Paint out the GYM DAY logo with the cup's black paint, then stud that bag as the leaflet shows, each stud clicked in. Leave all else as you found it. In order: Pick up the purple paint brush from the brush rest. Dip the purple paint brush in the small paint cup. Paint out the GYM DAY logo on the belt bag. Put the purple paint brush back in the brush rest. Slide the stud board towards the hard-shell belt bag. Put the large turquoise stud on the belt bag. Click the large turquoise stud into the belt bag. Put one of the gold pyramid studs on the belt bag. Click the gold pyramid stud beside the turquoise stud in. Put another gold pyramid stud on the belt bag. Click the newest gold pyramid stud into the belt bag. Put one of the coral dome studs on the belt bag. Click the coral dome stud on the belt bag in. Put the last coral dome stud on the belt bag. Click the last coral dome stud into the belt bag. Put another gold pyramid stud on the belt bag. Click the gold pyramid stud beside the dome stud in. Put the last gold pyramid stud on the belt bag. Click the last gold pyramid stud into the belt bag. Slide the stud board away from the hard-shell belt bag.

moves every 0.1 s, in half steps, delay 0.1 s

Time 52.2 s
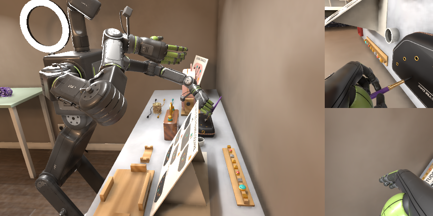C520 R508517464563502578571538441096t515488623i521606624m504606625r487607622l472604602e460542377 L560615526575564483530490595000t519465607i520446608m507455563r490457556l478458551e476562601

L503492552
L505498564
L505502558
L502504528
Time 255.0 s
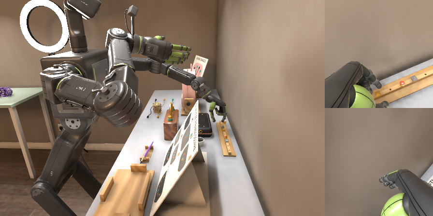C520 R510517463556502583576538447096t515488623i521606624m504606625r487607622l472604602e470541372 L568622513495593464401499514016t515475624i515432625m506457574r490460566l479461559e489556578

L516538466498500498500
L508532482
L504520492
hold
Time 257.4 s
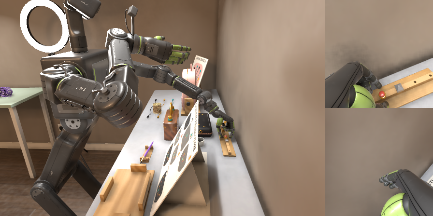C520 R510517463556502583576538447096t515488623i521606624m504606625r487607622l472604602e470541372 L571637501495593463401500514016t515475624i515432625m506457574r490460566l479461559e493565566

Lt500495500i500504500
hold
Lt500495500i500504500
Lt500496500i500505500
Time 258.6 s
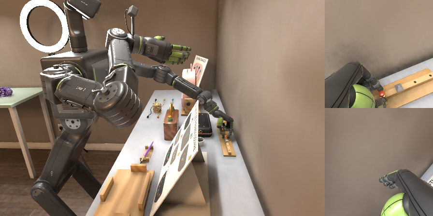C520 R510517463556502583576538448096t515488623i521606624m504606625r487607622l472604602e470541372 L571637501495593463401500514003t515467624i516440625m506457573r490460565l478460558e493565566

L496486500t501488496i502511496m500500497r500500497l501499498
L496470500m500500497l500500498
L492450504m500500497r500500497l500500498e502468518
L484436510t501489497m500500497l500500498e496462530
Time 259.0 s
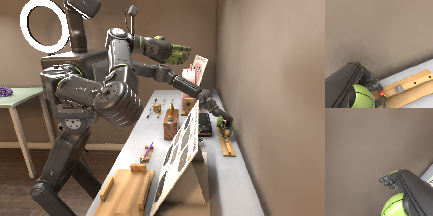C520 R510517463556502583576538448096t515488623i521606624m504606625r487607622l472604602e470541372 L571634501495593463401500514002t515466624i516441625m507456569r490460561l479460555e493561569

L472436524m500500497r500499497l500499498
L457448541
L443468555m500500497l500499498
L433486567m500499498r499499498
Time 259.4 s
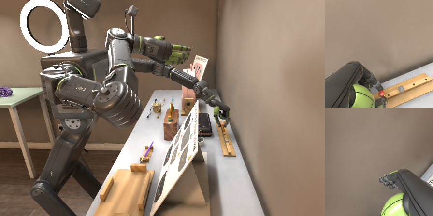C520 R510517463556502583576538448096t515488623i521606624m504606625r487607622l472604602e470541372 L565622508496593463401501513003t515466624i516441625m507456565r490459558l479459553e486555582

L427496571500500502500
L427500571
L431500565500500500500m500499499r500498499
L439500555
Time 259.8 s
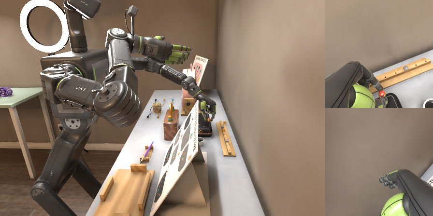C520 R510517463556502583576538448096t515488623i521606624m504606625r487607622l472604602e470541372 L550621524496593463401500513003t515466624i516441625m507455563r490458556l478459551e472553597

L455504541
L472512524
L486514510500500502500
hold
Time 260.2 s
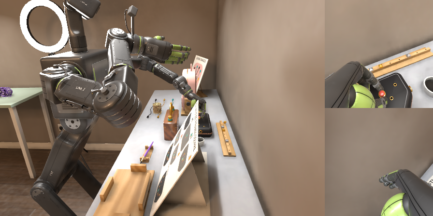C520 R510517463556502583576538448096t515488623i521606624m504606625r487607622l472604602e470542372 L541623532495593463401500513004t515466624i516441625m507455563r490457556l478459551e465552601

hold
hold
hold
L498502490
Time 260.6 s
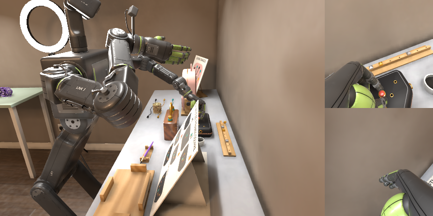C520 R510517463556502583576538447096t515488623i521606624m504606625r487607622l472604602e470542372 L541623532495593463401500513004t515466624i516441625m507455563r490457556l478459551e465552601

L498508480e514500492
L498512478
L500510480
L498512486
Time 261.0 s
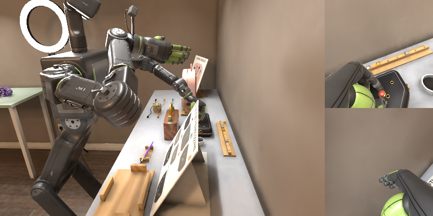C520 R510517463556502583576538447096t515488623i521606624m504606625r487607622l472604602e470542372 L541625529495593462401500513004t515466624i516441625m507455563r490457556l478459551e467552600

L496510492
L496510496
L498508498
hold
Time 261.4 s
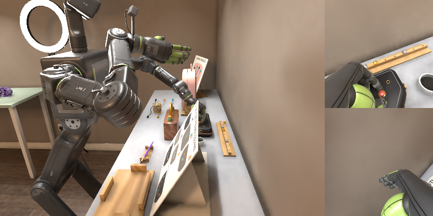C520 R510517463556502583576538447096t515488623i521606624m504606625r487607622l472604602e470541372 L541628527495593462401500513004t516466624i516441625m507455563r490457556l478459551e469554599

hold
hold
hold
L498498500
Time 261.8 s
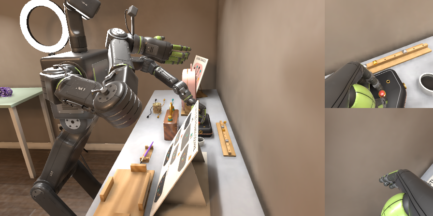C520 R510517463556502583576538448096t515488623i521606624m504606625r487607622l472604602e470542372 L541628527495593463401500513004t516466624i516441625m507455563r490457556l478459551e469554599

L498496500
L500500500
L500506500t502488497l500499500
hold
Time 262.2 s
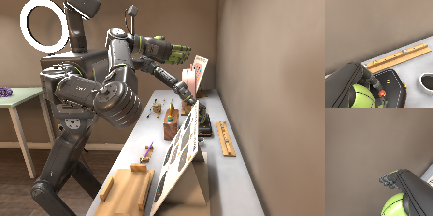C520 R510517463556502583576538447096t515488623i521606624m504606625r487607622l472604602e470542372 L541628527495593463401500513004t516466624i516441625m507455563r490457556l478459551e469555598

hold
hold
hold
L498498500
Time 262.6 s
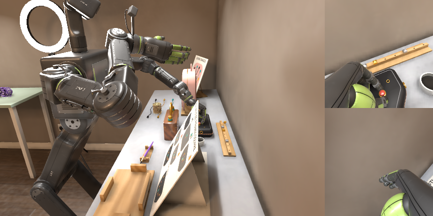C520 R510517463556502583576538447096t515488623i521606624m504606625r487607622l472604602e470542372 L541629527495593463401500513003t517466625i516440625m507455563r490457556l478458551e469555598

L498496500
L500500500t499489496
L500506500
hold
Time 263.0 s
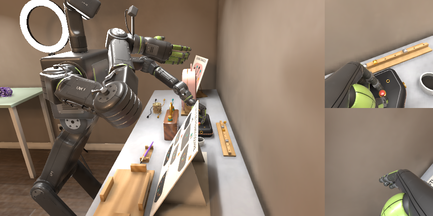C520 R510517463556502583576538447096t515488623i521606624m504606625r487607622l472604602e470542372 L542629527495593462401500513003t517466624i516441625m507455563r490457556l478458551e469555598

hold
hold
hold
L496492500
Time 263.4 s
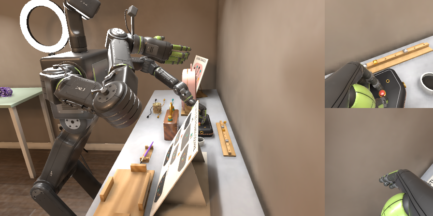C520 R510517463556502583576538447096t515488623i521606624m504606625r487607622l472604602e470542372 L542630527495593462401500513003t517466624i516441625m507455563r490457556l478458551e469555598

L496482500
L498476506
L498478514
L498484520
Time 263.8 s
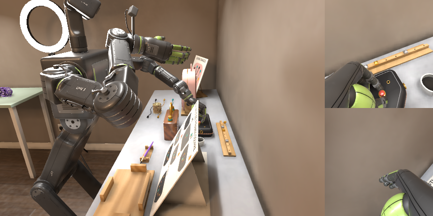C520 R510517463556502583576538447096t515488623i521606624m504606625r487607622l472604602e470542372 L542626529495593463401500513003t516466624i516441625m507455563r490457556l478458551e468553600

L500486520
L500490512
hold
hold
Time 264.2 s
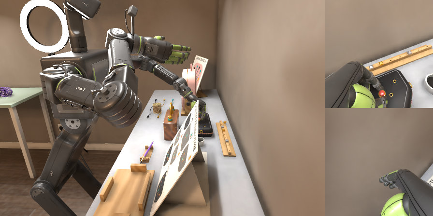C520 R510517463556502583576538447096t515488623i521606624m504606625r487607622l472604602e470542372 L542625532495593463401500513003t516466624i516441625m507455563r490457556l478458551e466552601

hold
hold
hold
L496500498
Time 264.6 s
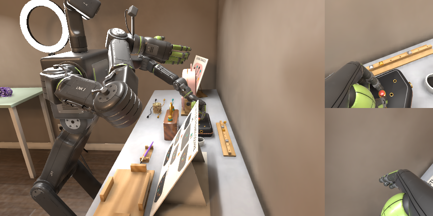C520 R510517463556502583576538447096t515488623i521606624m504606625r487607622l472604602e470542372 L542625532495593463401500513003t516466624i516441625m507455563r490457556l478458551e466552601

hold
L498498498
hold
hold
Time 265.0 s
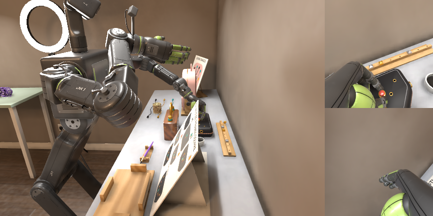C520 R510517463556502583576538447096t515488623i521606624m504606625r487607622l472604602e470542372 L542625532495593463401500513003t516466624i516441625m507455563r490457556l478458551e466552601

L498500486
L498502476
L498506476
L498508482
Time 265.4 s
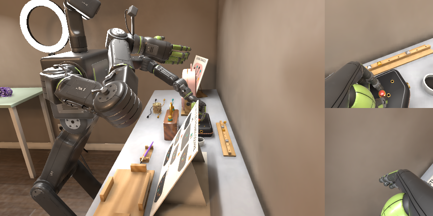C520 R510517463556502583576538447096t515488623i521606624m504606625r487607622l472604602e470542372 L542626529495593463401500513003t516466624i516441625m507455563r490457556l478458551e468553599

L498504490
hold
L498498498
hold
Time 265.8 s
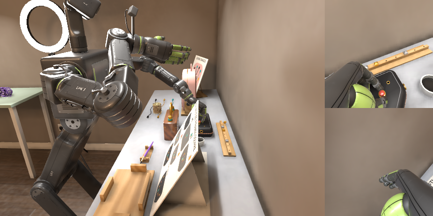C520 R510517463556502583576538447096t515488623i521606624m504606625r487607622l472604602e470542372 L542627528495593463401500513003t516466624i516441625m507455563r490457556l478458551e469554599

hold
L498502498
L498506498
L498506498
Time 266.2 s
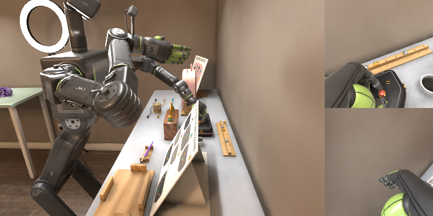C520 R510517463556502583576538447096t515488623i521606624m504606625r487607622l472604602e470542372 L542628527495593463401500513003t516466624i516441625m507455563r490457556l478458551e469555599

L500506498
hold
L498504500
hold
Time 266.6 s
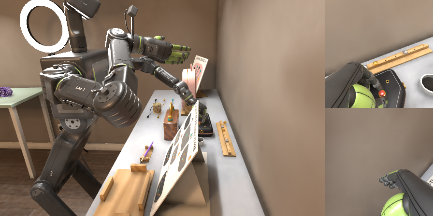C520 R510517463556502583576538448096t515488623i521606624m504606625r487607622l472604602e470542372 L542628527495593462401500513003t517466624i516441625m507455563r490457556l478458551e469555598

hold
L496498500
L498494500
hold
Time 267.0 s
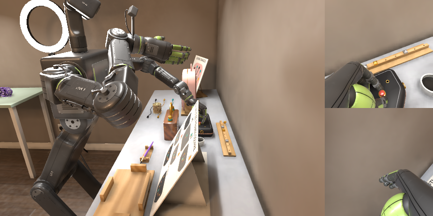C520 R510517463556502583576538447096t515488623i521606624m504606625r487607622l472604602e470542372 L542628527495593463401500513003t517466624i516441625m507455563r490457556l478458551e469555598

L498500500
L498506500
L498508500
hold
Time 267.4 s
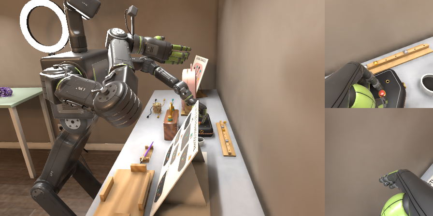C520 R510517463556502583576538447096t515488623i521606624m504606625r487607622l472604602e470542372 L542629527495593462401500513003t517466624i516441625m507455563r490457556l478458551e469555598

hold
hold
hold
L496492498
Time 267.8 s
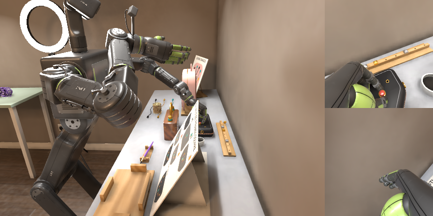C520 R510517463556502583576538447096t515488623i521606624m504606625r487607622l472604602e470542372 L542629528495593463401500513003t517466624i516441625m507455563r490457556l478458551e469555598

L496482500t498489497i501512496
L498476508
L498478516500498498500
L496484518500496500500
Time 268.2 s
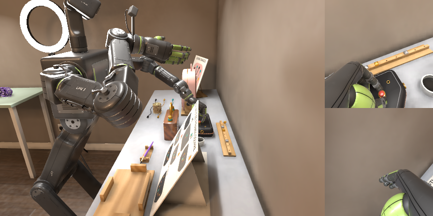C520 R510517463556502583576538447096t515488623i521606624m504606625r487607622l472604602e470542372 L542626529495593463401500512004t514466624i516441625m507455563r490457556l478458551e467553600

L496488520t502488496
L498492512
hold
hold
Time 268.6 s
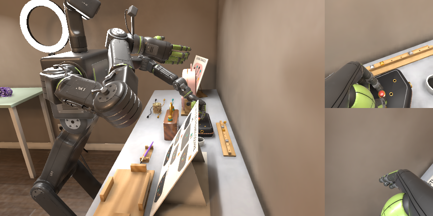C520 R510517463556502583576538447096t515488623i521606624m504606625r487607622l472604602e470542372 L542624532496593463401500511003t515466624i516441625m507455563r490457556l478458551e466552601

hold
L500502486
L500506474
L500510474e518504488
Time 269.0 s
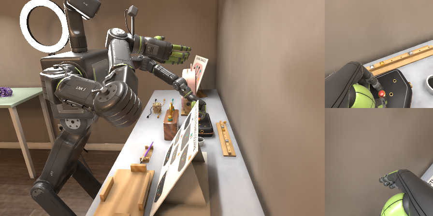C520 R510517463556502583576538447096t515488623i521606624m504606625r487607622l472604602e470542372 L542625531496593463401500511003t515466624i516441625m507455563r490457556l478458551e467553600

L498508478
L498504488
hold
hold
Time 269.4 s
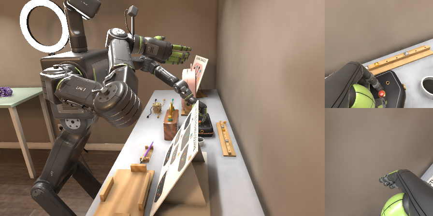C520 R510517463556502583576538447096t515488623i521606624m504606625r487607622l472604602e470542372 L542627527496593463401500511003t515466624i516441625m507455563r490457556l478458551e469554598

hold
L498502498
L498506498
L498506498
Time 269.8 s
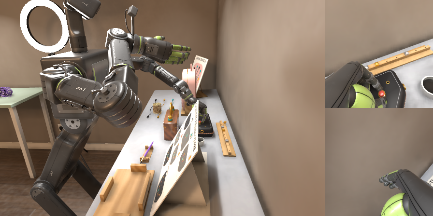C520 R510517463556502583576538447096t515488623i521606624m504606625r487607622l472604602e470542372 L542627527496593463401500511003t515466624i516441625m507455563r490457556l478458551e469554598

L498506500
hold
hold
L498502498
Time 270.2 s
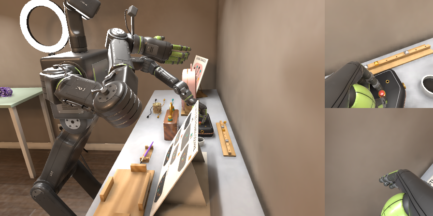C520 R510517463556502583576538448096t515488623i521606624m504606625r487607622l472604602e470542372 L542628527496593462401500511003t516466624i516440625m507455563r490457556l478458551e469555598

hold
Lt500492498i501509497
Lt500497499i500503499
Lt500501500i500499500
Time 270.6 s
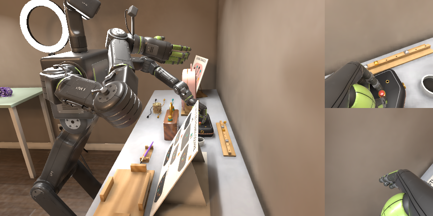C520 R510517463556502583576538447096t515488623i521606624m504606625r487607622l472604602e470542372 L542629527496593462401500511004t516466624i516440625m507455563r490457556l478458551e469555598

Lt500503500i500497500
Lt500504500i500496500
hold
hold
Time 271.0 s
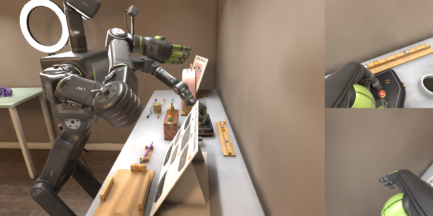C520 R510517463556502583576538447096t515488623i521606624m504606625r487607622l472604602e470542372 L542629527496593463401500511008t516469624i516437625m507455563r490457556l478458551e469555598

Li499499500
L498496500t499502500
L498488500500498500500
L498480498
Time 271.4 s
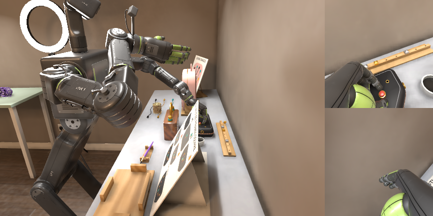C520 R510517463556502583576538447096t515488623i521606624m504606625r487607622l472604602e470542372 L542628527496593463401500511010t516471624i515436625m507455563r490457556l478458551e469555598

L500478496500498498500m500500502r500501502l500501501
L500480496m500502506r500504504l501502505
L498488496m500501504r500501505l500501503
Lm500501507r500501503l501502505
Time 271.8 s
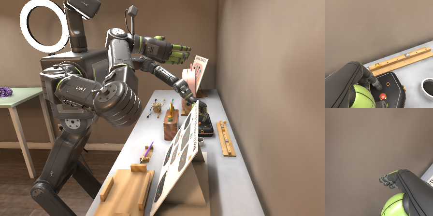C520 R510517463556502583576538447096t515488623i521606624m504606625r487607622l472604602e470542372 L543625527497593462400500509011t515471624i515435625m507456565r490458558l478459553e469554599

Lr500499504l501501504
Lm499500505
Lt500496500i501505500m499500503r500501504l500500503
Lr500501503
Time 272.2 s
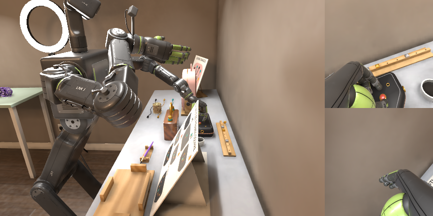C520 R510517463556502583576538447096t515488623i521606624m504606625r487607622l472604602e470542372 L543625527497593462400500509010t515471624i515435625m506457572r490459563l479461558e469554599

Li501505500l500500501
Lt500497500i500505500
Li500505500
Lt499497500i500505500
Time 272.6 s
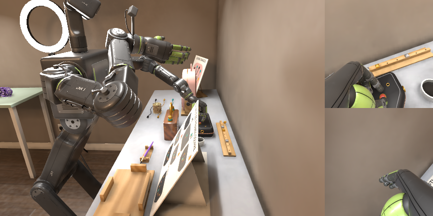C520 R510517463556502583576538447096t515488623i521606624m504606625r487607622l472604602e470542372 L543625527497593462400500509002t515467624i516442626m506457574r490460566l478461560e469554599

Lt500497501i501505500
Lt500497501i501505500
Lt500496500
Lt500494500
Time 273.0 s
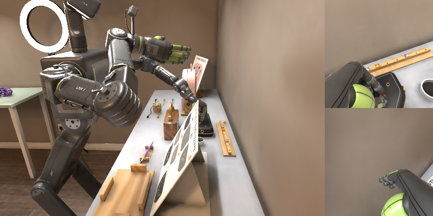C520 R510517463556502583576538447096t515488623i521606624m504606625r487607622l472604602e470542372 L543625527497593462400500509000t515463625i517448626m506457574r490460566l478461560e469554599

Lt500496500
Lt501489496i502511496m500500499r500500499l500500499
Lt501485494i502516494m501500497r500500497l501500497
Lt500495498i500506498
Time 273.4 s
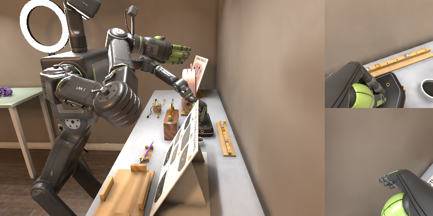C520 R510517463556502583576538447096t515488623i521606624m504606625r487607622l472604602e470542372 L543625527497593462400500509000t515459624i517449626m506457573r490460565l478461559e469554599

Lt501496499m500500497r500500497l501500497
Lt501497499i501503499m500500497r500500497l500500498
L500500498r500499498l500499498
L500508498i501501500l500499499
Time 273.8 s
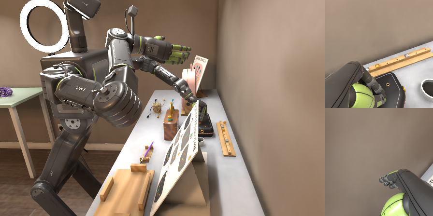C520 R510517463556502583576538447096t515488623i521606624m504606625r487607622l472604602e470542372 L543625527497593462400500509000t514461625i517450625m506457569r490460561l479461556e469554599

L498514498t500497499m500500502r500500501l500500501
L496518500t501491497i501508497r500500502l500501502
L496524500
L498530500
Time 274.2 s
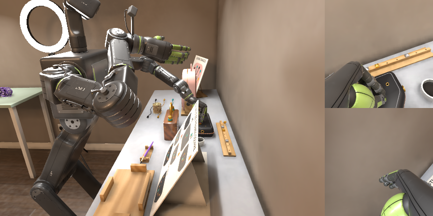C520 R510517463556502583576538448096t515488623i521606624m504606625r487607622l472604602e470542372 L543626527498592462400501509000t516461624i518450625m506457570r490459562l479461557e469555598

L498534502t500491498
L496536502t500490498i501509497
hold
hold
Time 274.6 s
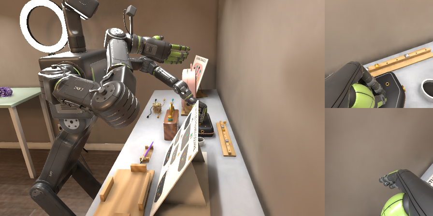C520 R509517463556502583576538448096t515488623i521606624m504606625r487607622l472604602e470542372 L543626526498592461400502509000t516461625i517451625m506457571r490459563l479461557e469555598

Lt499495499i500501500
L496532502t499495499i500499500m500500501r500500501
L496518502t498499499i499495501m500500502l500500501
L496502502t498507499i498485502m500500503r500500502l500500502
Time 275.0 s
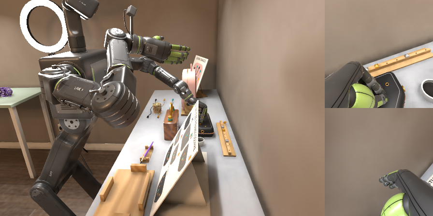C520 R509517463556502583576538447096t515488623i521606624m504606625r487607622l472604602e470542372 L543626526498592461400502510000t517462625i517451625m506457571r490459563l478461557e469555598

L498484502t498512499i498485500
L504470500t498513500i497480501m500500502r500500502
L522470498t499508500i499487498l501500501
L544482497500502500500t500503500i500495499
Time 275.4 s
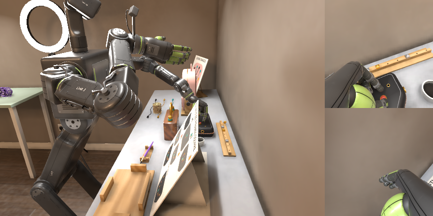C520 R511518463556502583576538447096t515488623i521606624m504606625r487607622l472604602e470542372 L545623527497593462400500509014t515474624i515433626m507457574r490459565l478461559e470553598

L568492497500504500500e550494463
L586496497500504500500
L592498497500504498500
L586504497500504498500
